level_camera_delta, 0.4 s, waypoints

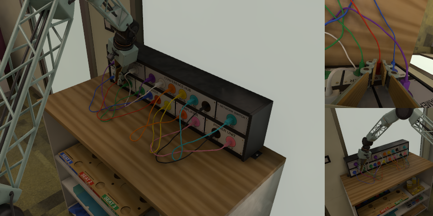R -217 746 1372, -19 92 35, -63 -39 67, 13. Base. Camera 817, 0 56 83, 100 0 0

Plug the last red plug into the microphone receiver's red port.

R500500499500500499511 B500500501
